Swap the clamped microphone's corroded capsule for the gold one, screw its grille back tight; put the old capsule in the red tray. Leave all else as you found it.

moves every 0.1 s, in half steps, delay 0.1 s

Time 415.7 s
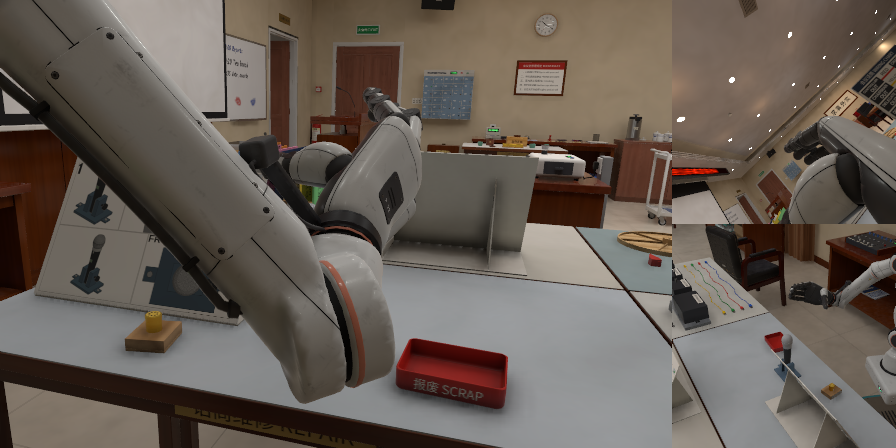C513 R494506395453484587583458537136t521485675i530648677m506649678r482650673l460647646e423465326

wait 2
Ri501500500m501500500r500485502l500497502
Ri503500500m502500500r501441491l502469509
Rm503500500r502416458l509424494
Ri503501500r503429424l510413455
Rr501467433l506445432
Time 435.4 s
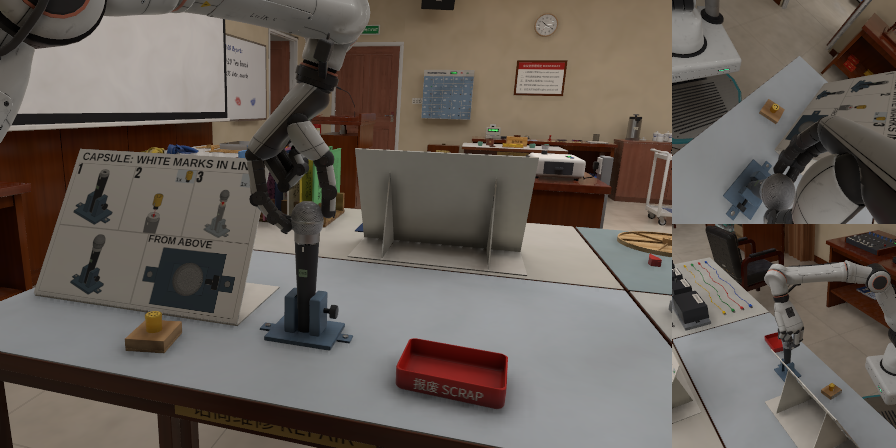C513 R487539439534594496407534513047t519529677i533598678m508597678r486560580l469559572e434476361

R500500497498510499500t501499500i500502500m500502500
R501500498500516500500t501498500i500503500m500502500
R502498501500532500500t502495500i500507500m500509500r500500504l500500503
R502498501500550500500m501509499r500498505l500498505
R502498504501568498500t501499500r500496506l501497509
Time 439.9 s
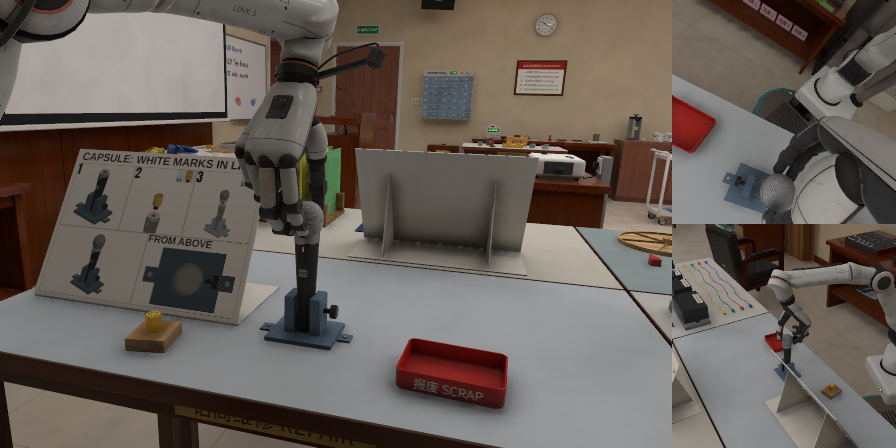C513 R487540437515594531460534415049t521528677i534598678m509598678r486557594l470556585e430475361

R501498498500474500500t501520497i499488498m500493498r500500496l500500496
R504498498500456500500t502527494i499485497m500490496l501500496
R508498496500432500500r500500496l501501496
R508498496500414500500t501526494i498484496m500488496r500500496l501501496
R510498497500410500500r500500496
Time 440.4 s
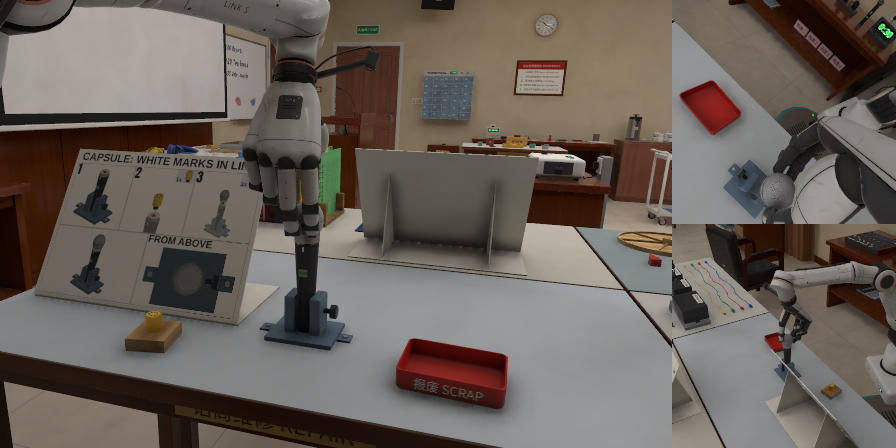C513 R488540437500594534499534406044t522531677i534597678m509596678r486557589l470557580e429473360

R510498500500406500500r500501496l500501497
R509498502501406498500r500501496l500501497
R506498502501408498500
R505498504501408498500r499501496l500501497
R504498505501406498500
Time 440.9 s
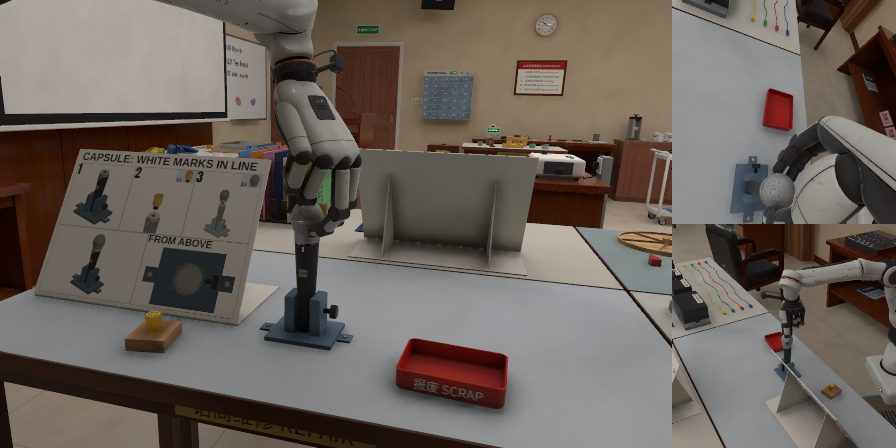C513 R489540437473594521572535440044t522531677i534596678m509596678r486558583l470558575e424470353

R502498507501408498500
R501498506503410500500r500502498l500501498
R498498506503410500500
R496498505503408500500
R494498505502408501500r499502499
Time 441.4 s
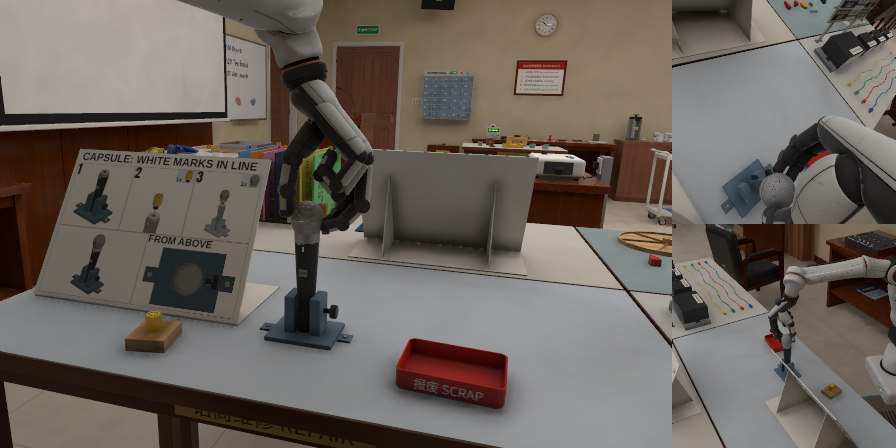C513 R489539438466594492592534517044t522531677i534596678m509596678r486560579l469560572e422468348

R492498504502412501500
R493500502503416502500
R492500501503416502500
R490500500502416504500
R490500497500418503500
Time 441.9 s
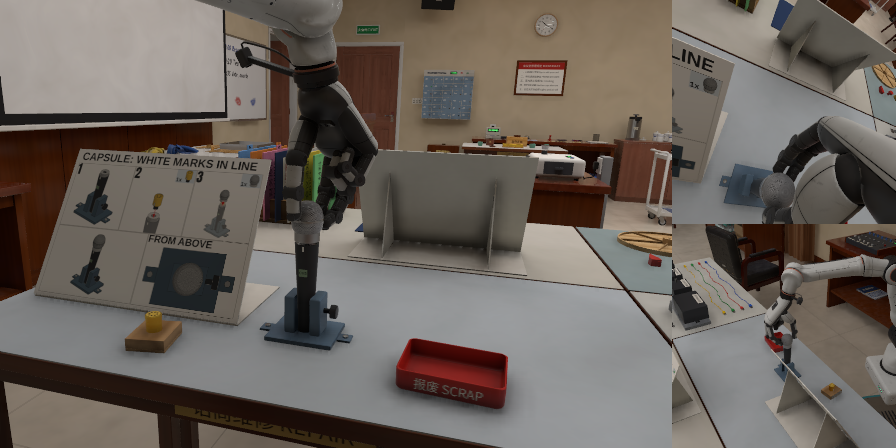C513 R489539439484594470549534580044t522531677i535597678m509596678r485561579l468560572e424468347

R490500497500416503500
R489500494499418504500
R489500494499418504500
R490500493498414503500
R492498491498412503500
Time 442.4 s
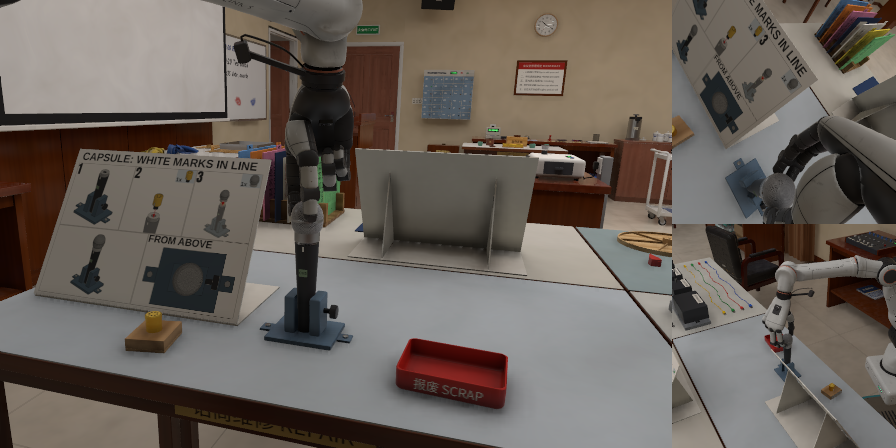C513 R488539440510594468476534591044t521531677i534597678m509596678r485561579l468560572e428470351

R493500490496414505500
R493500490496414505500
R494500488496412502500
R496498489496416502500
R497498490496428502500
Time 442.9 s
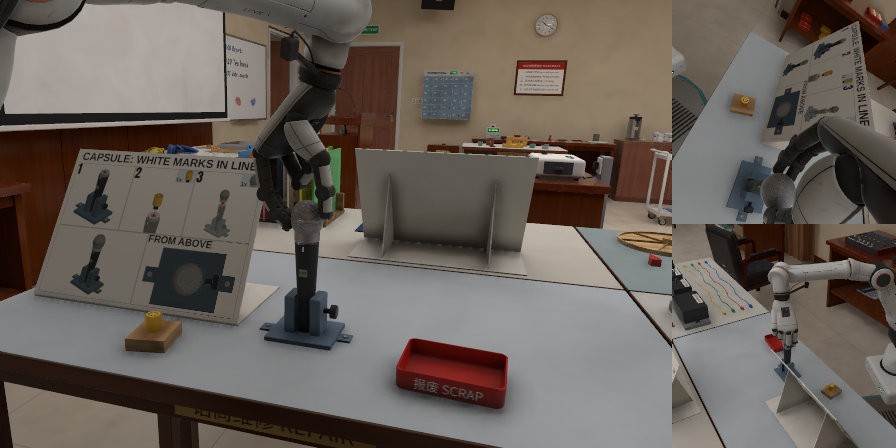C513 R487539439531594486417534543044t520531677i534596678m509596678r485561579l468560572e433473357

R499498492496448502500t504526494
R499500494494472501500
R501500496496492499500
hold
hold
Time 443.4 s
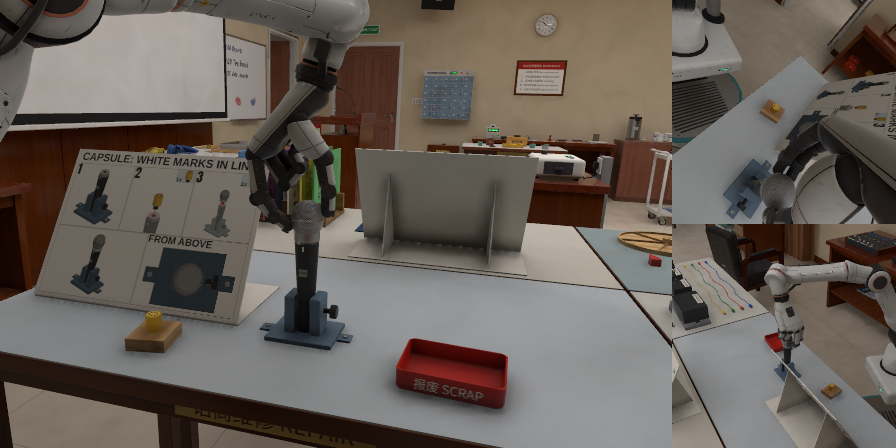C513 R487539439534594496407534512044t522531677i534596678m509596678r485561579l468560572e434475361

Rt502520496i498488497m500491497
R501498496500504500500t501507499i499496499m500497499
Rt500499500i500501500m500501500
R501498496498506499500t500499500i500501500m500501500
R500500497498510499500t500498500i500502500m500502500
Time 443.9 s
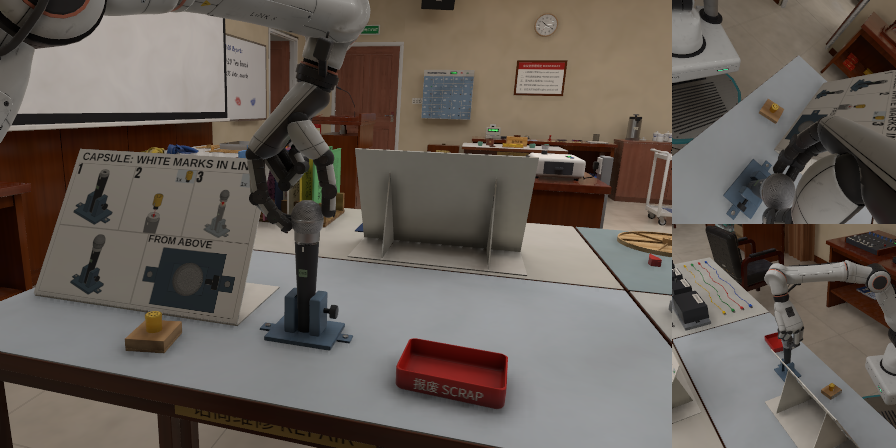C513 R487539439534594496407534514047t521529677i534598678m509598678r485561579l468560572e434475361

R501500498500516500500t501498500i500502500m500502500
R503500500500532500500t501495500i500507500m500507500r500499502l500499502
R502498501500548500500i500507500m500508500l501496504
R502498504501568498500t500499500m500507500r500497509l501498506
R504496505502580497500t500502500i499502500m500502500r500498506l501498508
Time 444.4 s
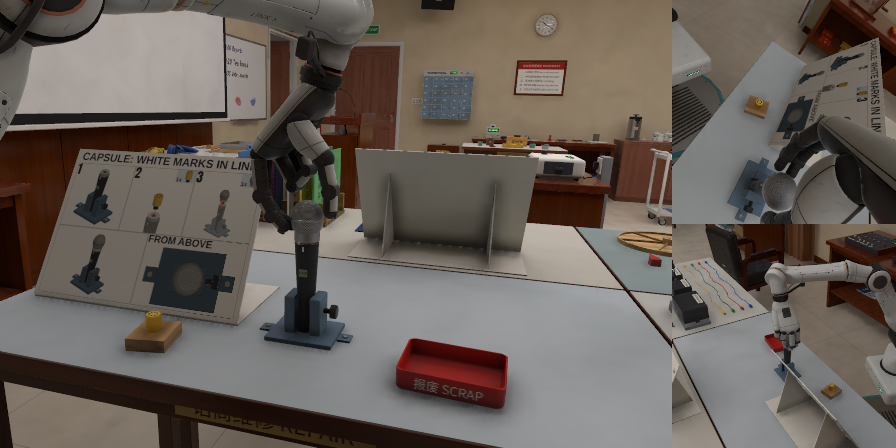C513 R487539439531594484415534541060t522524677i534605678m509606678r485560581l469557575e434475360

R505496504504586498500i499500500m500499500r501497506l501499507
R506498502504588498500r501498505l501499506
R507496500504588498500
R507496500504588498500r500500503
R507496500504586498500r499501502
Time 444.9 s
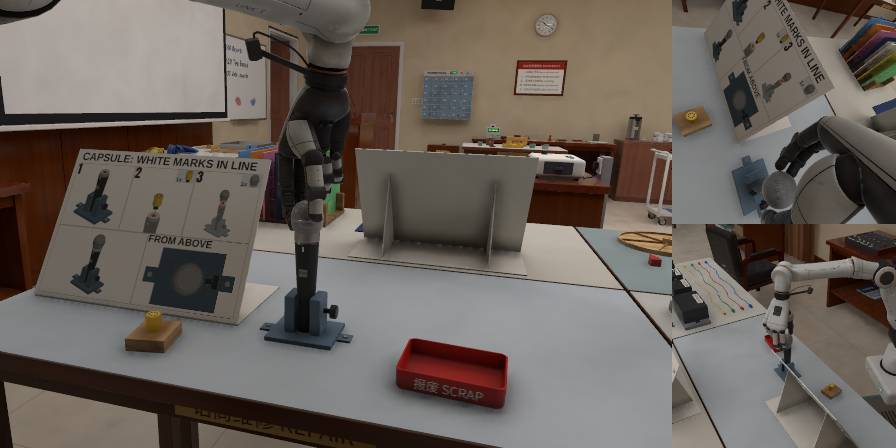C513 R488539439509594466473535589058t522527677i533606678m509606678r486556591l470556584e431472354

R507498498504586498500r499501502
R507498498502586497500
R506496495501588496500r500500501
R505496494501588496500r500500501
R506496492502588497500
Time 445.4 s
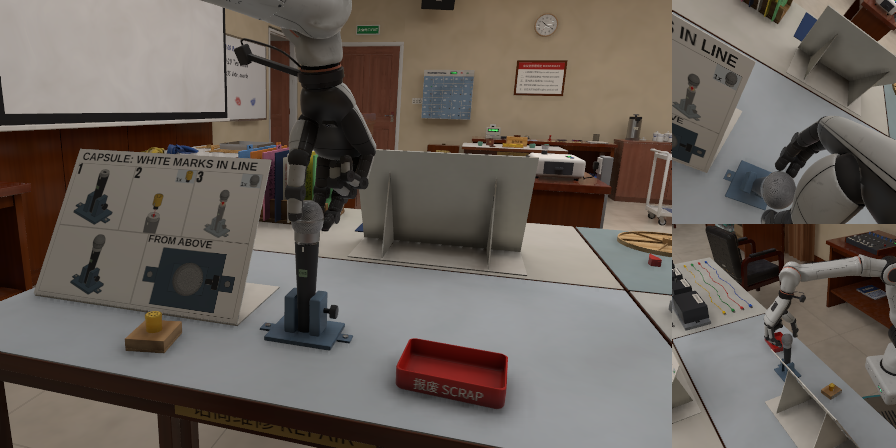C513 R489539439482594470548535580058t522527677i533606678m509606678r486557593l470556584e425468348

R506496492502586497500
R503498490500590497500
R500498490498592499500
R500498490498592499500
R500498490498592499500
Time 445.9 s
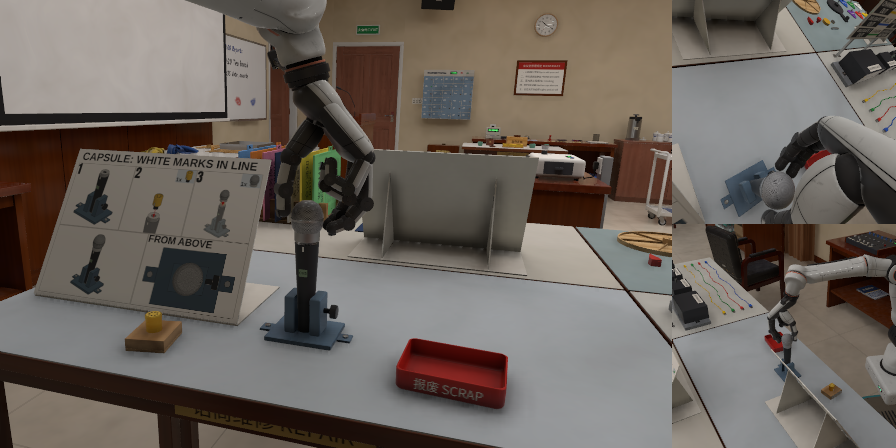C513 R489539438466594495592535517058t522527677i533606678m509606678r486557594l470556584e422467346

R497498490498590499500
R494498491498590499500
R494498491497592500500
R492500491497592500500
R490500493499590502500
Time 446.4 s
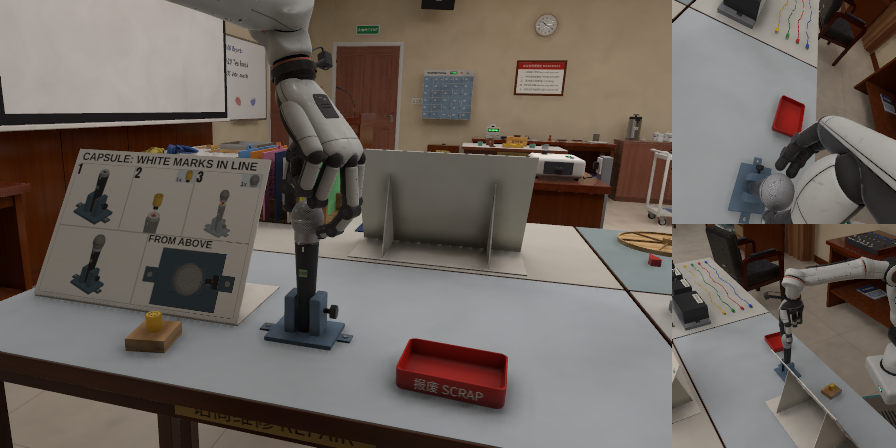C513 R489539437474594523572534440058t522527677i533606678m509606678r486557594l470556584e423468350

R489500494499592502500
R491500496499592502500
R490502497499592502500
R488500499500592503500
R490500500500586503500
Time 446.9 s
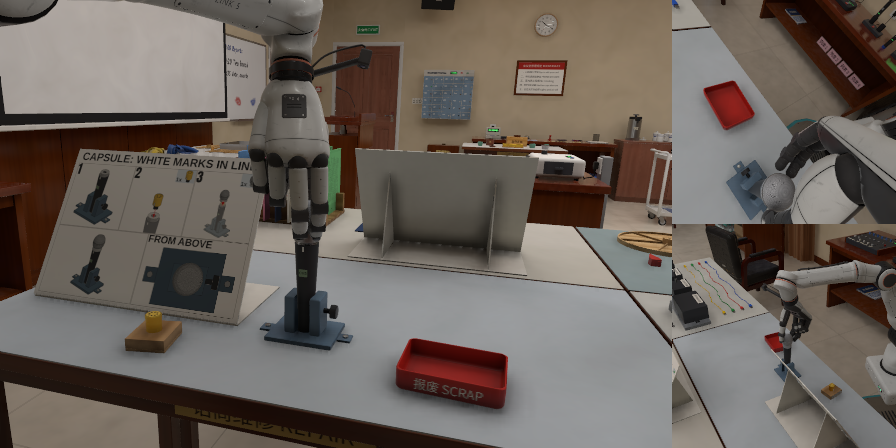C513 R488539437501594535501535406058t522527677i533606678m509606678r486557594l470556584e427472358

R493500500500568503500
R494500498500544503500
R497498498500520503500
hold
R498498499500500500500
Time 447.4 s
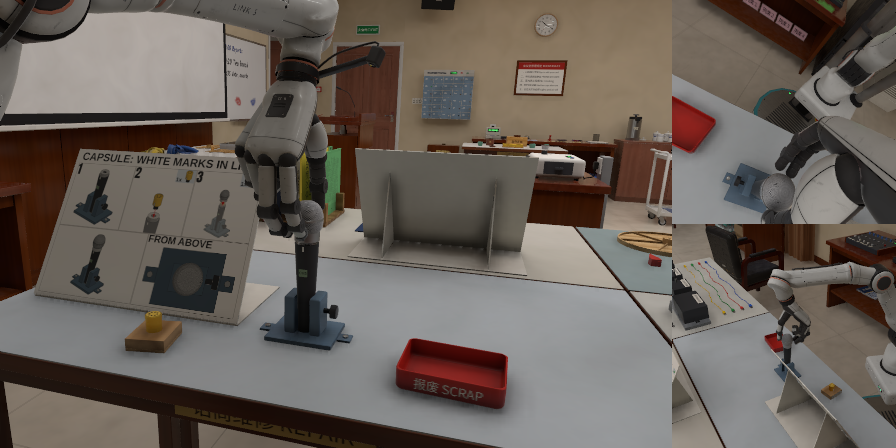C513 R487539437515594531460534415058t522527677i533606678m509606678r486557594l470556584e430475362

hold
R500498497
Rt499505500i500494500m500495500
R500498497500498500500
Rt500505500i500494500m500495500
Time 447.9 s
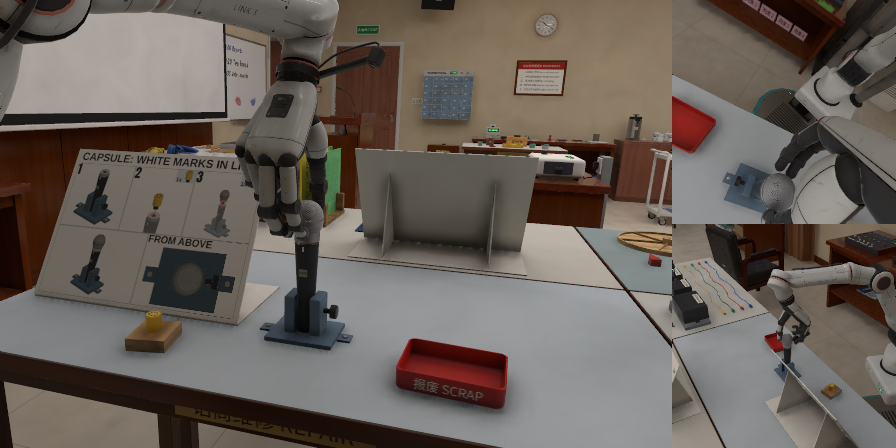C513 R487539437515594531460534415054t521528677i533603679m509603678r486557594l470556584e431475362

R500498497500498500500t500500499i500493500m500495500
R500498497500496500500i500493500m500495500
Ri500497500m500495500
R500498497500496500500i500499499m500499500
R501500498500494500500t500507499i500494498m500498499r500500499
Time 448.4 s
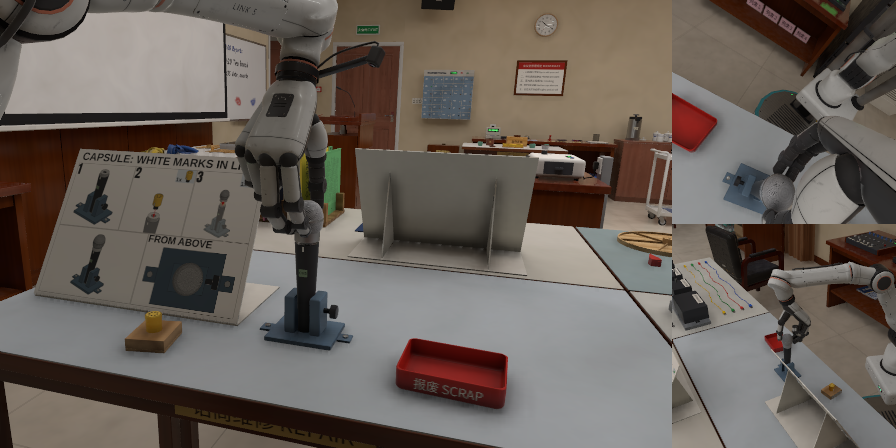C513 R487539437514594531462534414048t522528676i534597679m509597678r486557594l470556584e430475362

R501498498500484500500t501514499i499491498m500495498r500500496l501500496
R502498497500466500500t501519497i499489497m500492497
R505498496500444500500r500500496l501501496
R507498498500426500500i498488497m499491497r500500496l501501496
R507498498500412500500t501518497r500501496
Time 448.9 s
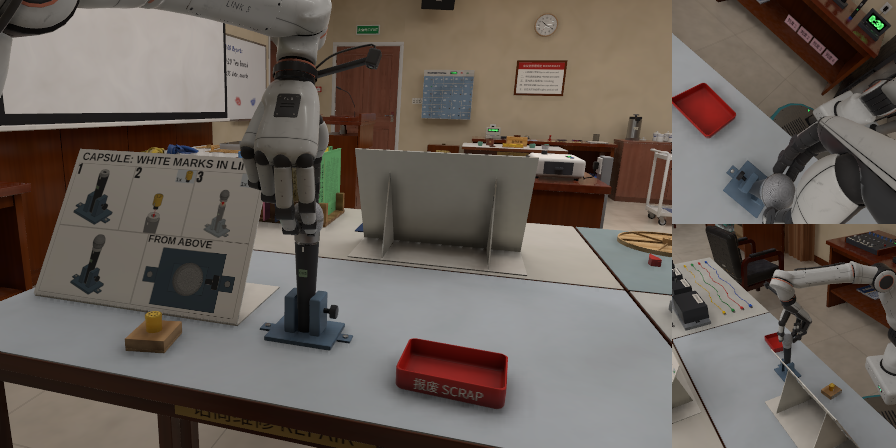C513 R488539437503594534492534406045t522530676i534596678m509596678r486557589l470556580e429474360

R508498499500406500500r500501496l500501497
R507498500500408500500r500501496l500501497
R506498502498408499500
R505498504500408497500r500501496l500501497
R502498504501408498500
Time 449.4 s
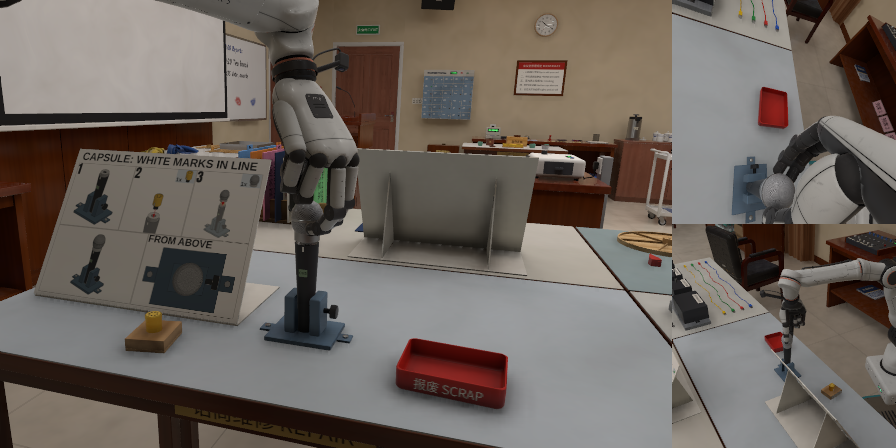C513 R489539437475594524567534434044t522530677i534596678m508596678r486557583l470558575e425470354

R502498504501410498500
R501498506501408498500m500492497r499502498l500501498
R498498506501408498500
R496498505501408498500
R495498504502410501500t499517496r500502499
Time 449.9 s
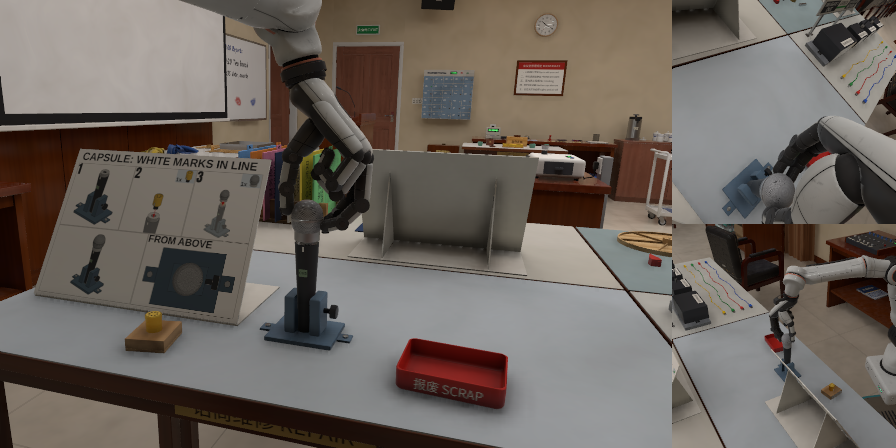C513 R489539438466594496593535510044t523531677i534596678m509596678r486560580l469560572e422468348

R493498502502412501500
R493500502503414500500
R492500501503416500500
R490500500502416501500
R491500498500416503500
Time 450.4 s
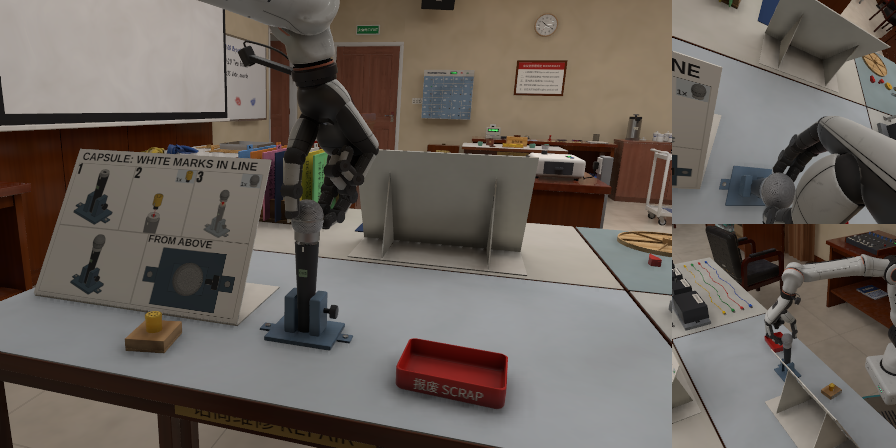C513 R489539439481594472556534575044t522531676i534597678m509597678r486561579l469560572e423468347

R490500497500416503500
R491500496500418503500
R492500494499418504500
R492500494499416504500
R492500491498414503500
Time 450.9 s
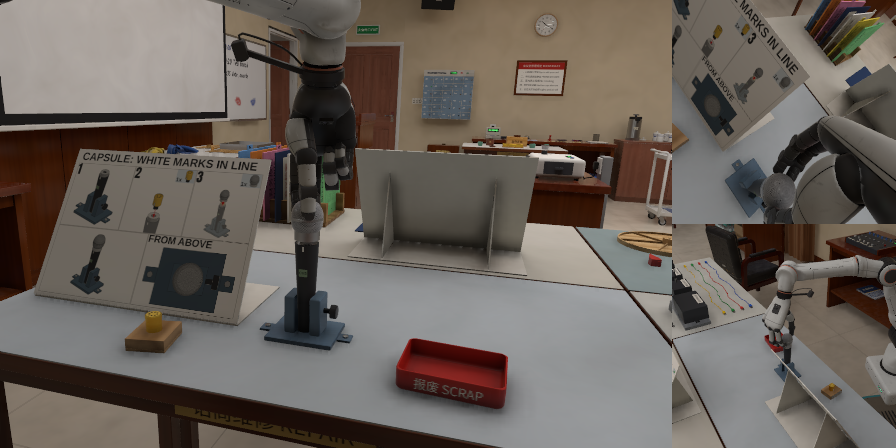C513 R488539440507594467485534593044t520532676i534597678m509597678r486561579l469560572e428470351

R492500491498414503500
R493500490498414503500
R494498488498412503500
R496496489496414502500
R497494490496420502500t503516497
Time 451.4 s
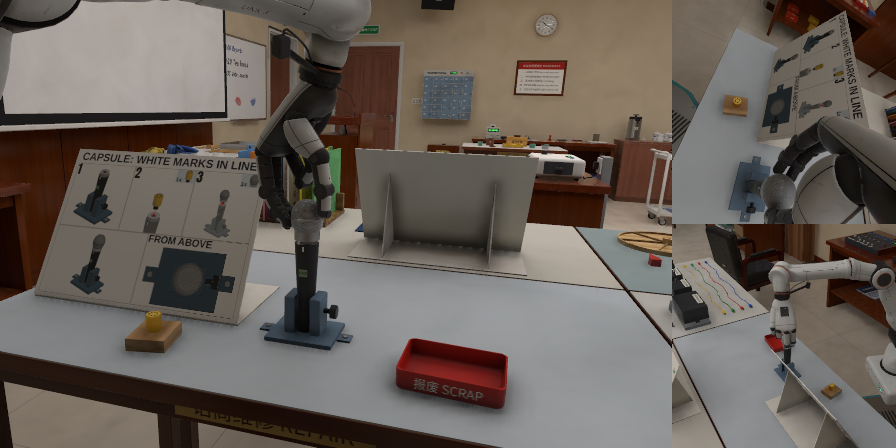C513 R487538439530594483421534552044t519531676i534596678m509597678r486561579l469560572e432473356

R499490492496434502500
R498490493496456502500
R498494496496480502500
R500498497
hold
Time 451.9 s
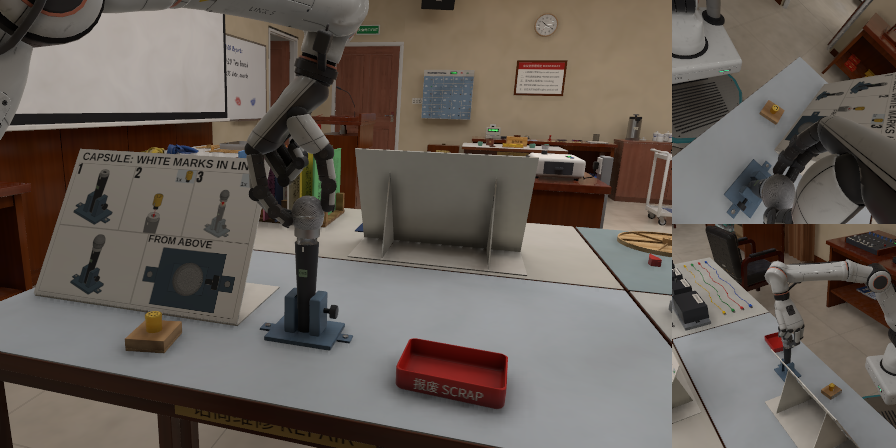C513 R487537439534594496407534512044t520531676i534595678m509596678r486561579l469560572e434475360

hold
R500476497500500500500
R500454497
R506438499500504500500t503516498i498489498
R518438503500512500500
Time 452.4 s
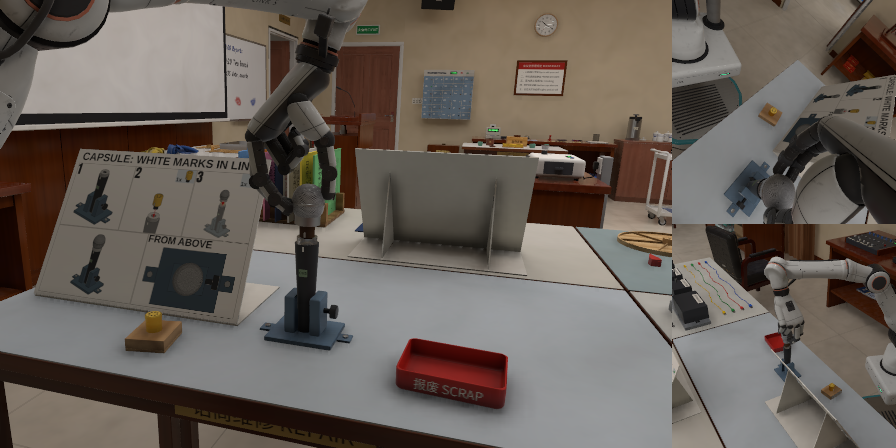C513 R487531438534594496407534513044t520531676i534595678m509596678r486561579l469560572e435476361

R537452508500524500500
R553476513498532499500t503516497i499490498m500493498
R562498514498542499500
R559514515498548499500t502516497
R552526514500550497500
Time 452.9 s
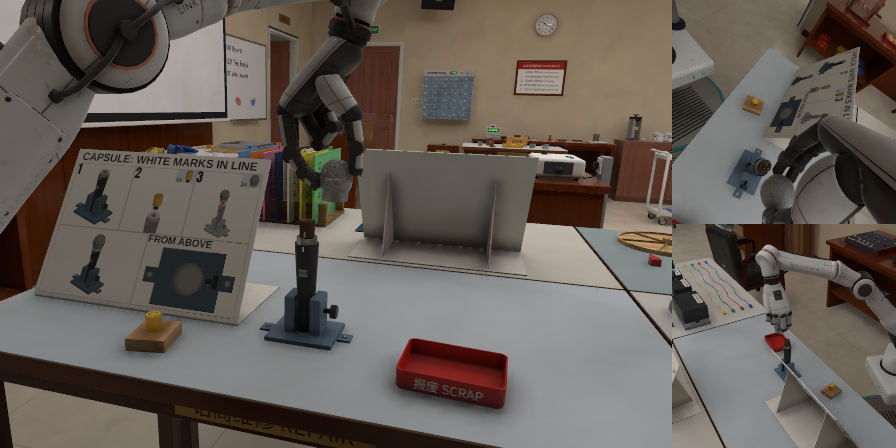C513 R499523441531594485414534538044t522530677i534595679m509596678r486561579l469560572e445484369

R546538512501550496500
R540546510502550497500
R536548509502550497500
R534554508502552497500
R531558508502552497500
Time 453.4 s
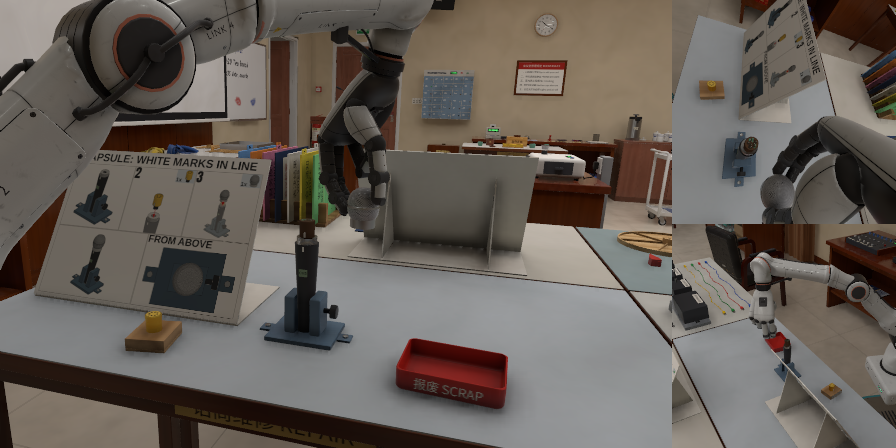C513 R509535444521593471441536573044t522530677i534595679m509596678r486561579l469560572e450489370

R532562507502556497500
R530564507502556497500
R531566506502556497500
R531568506504556495500
R529568504504556495500
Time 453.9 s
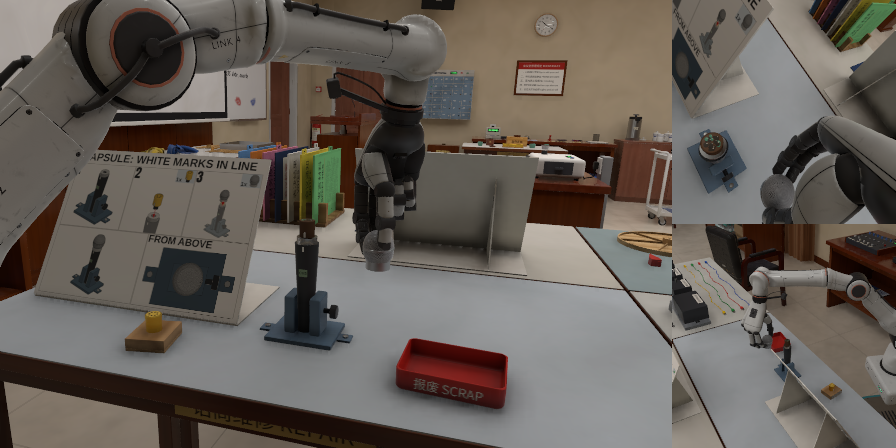C513 R517553446503593463486537592044t522530677i534595679m509596678r486561579l469560572e451488368

R529570504502558497500
R530570503502558497500
R530568503502554497500
R523556502502542497500
R513544502502528497500
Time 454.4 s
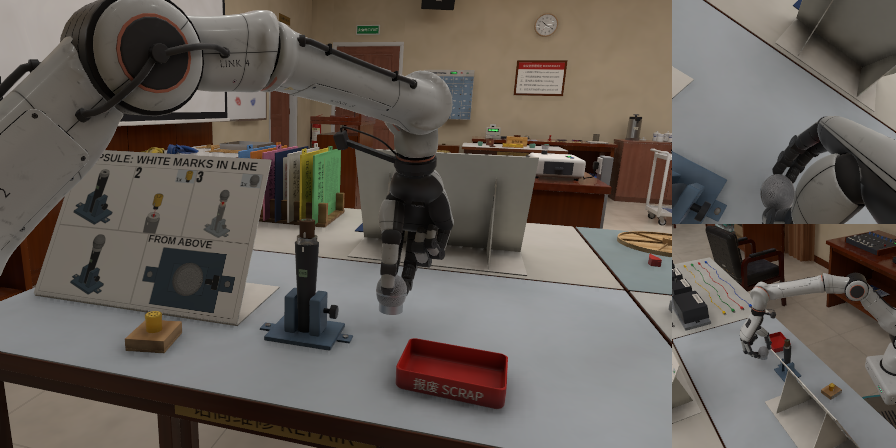C513 R524572447484593466534538586044t522530677i534595679m509596678r486561579l469560572e453489368

R504534501502516497500
R501526498
R498512499
Rt501513497i498491497m501495498
R498500499t501511498i498492498m501496499
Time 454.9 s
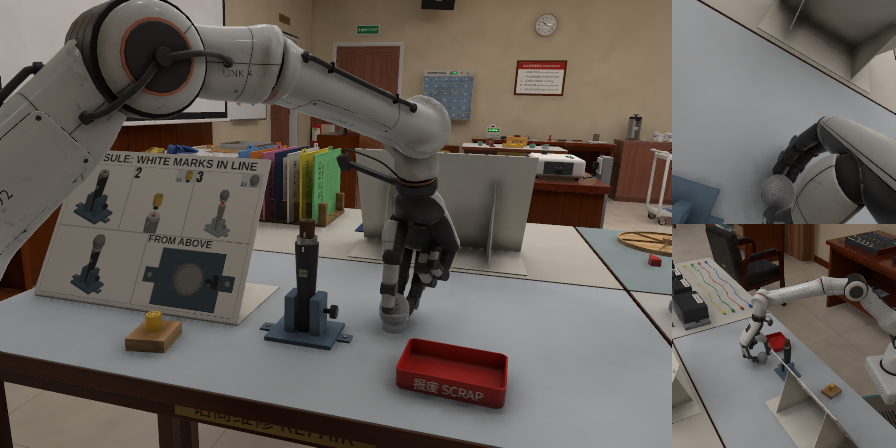C513 R525578447482593468543537583044t521530677i534595679m509596678r486561579l469560572e453490368

hold
Rt502513497m500496498
Rt502515497i499491498m500495498
Rt501507499i499496499m500497499
R498500499500502500500t500500501i500499500m500500501
Rt500499500i500501500m500501500
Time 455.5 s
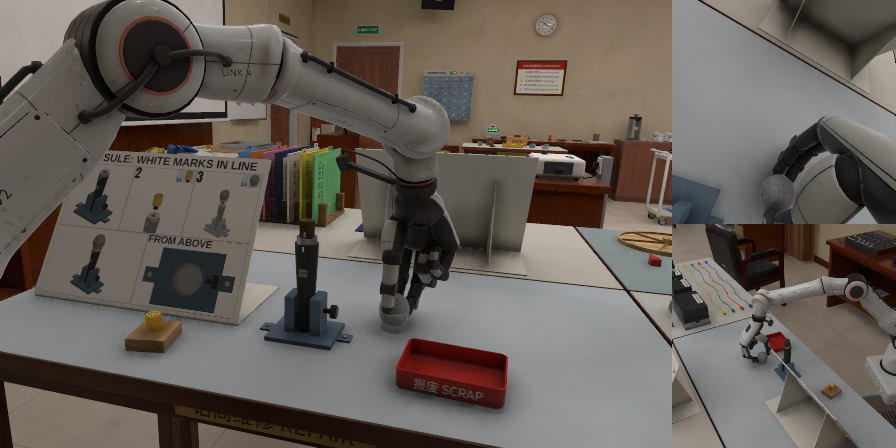C513 R525579447482593468543536583045t521529676i534595679m509596678r486561579l469560572e453490368

Rt500498500i500502500m500502500
Rt500498500i500503500m500503500
Rt500498500i500503500m500503500
R500486497t500495500i500509500m500509500r500498505l501498505
R500464497500498500500t501496500m500507500l500498504
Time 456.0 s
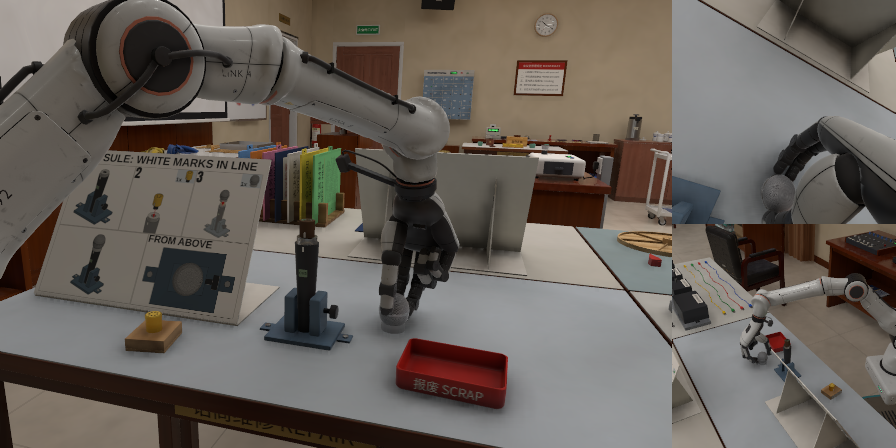C513 R525579447482593468544537582051t521526677i534598679m509599678r486561579l469560572e453490368

R497436498501502498500t501499500r500497510l501497508
R492412497501510498500t500503500l500499505
R482398494504522498500t500504500r500500505l500500505
R470406490506536495500r500500503l500500502
R461416486509546492500r500500503l501500502
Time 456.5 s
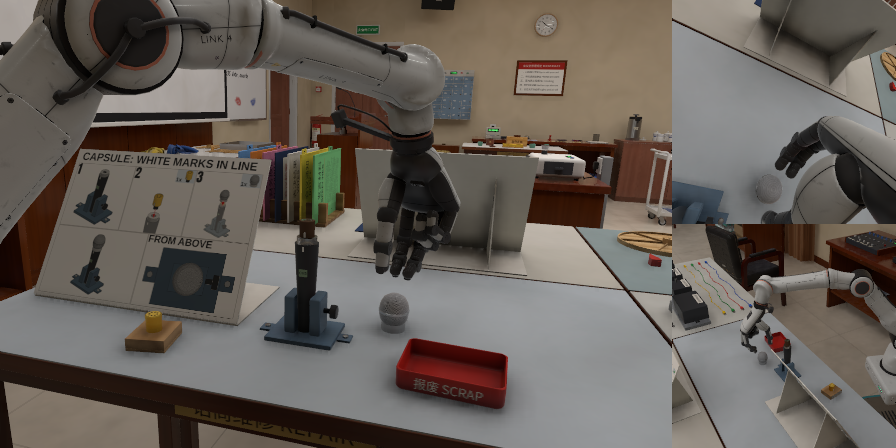C513 R523559447480594473553534578059t521526677i534606679m509606678r486558590l469557581e449485365

R458422483507548490500l501500502
R458428483507548490500r500499502l501500502
R458440486504546491500
R460452487504546491500l500499501
R460460487503546490500i500499500l500499501
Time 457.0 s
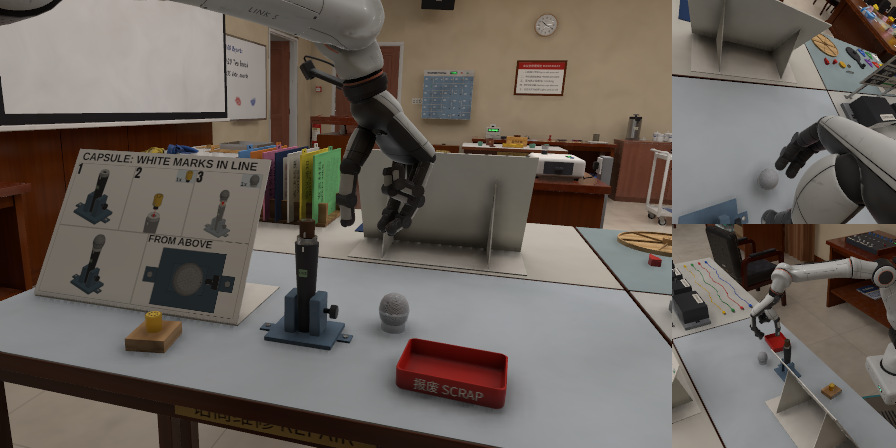C513 R511540444479597490585523547058t521527677i534606679m509606678r486557593l470557584e432472353

R458466486501546488500
R455472486501546488500
R452480487498548489500
R450484487497554488500
R447488487497558488500
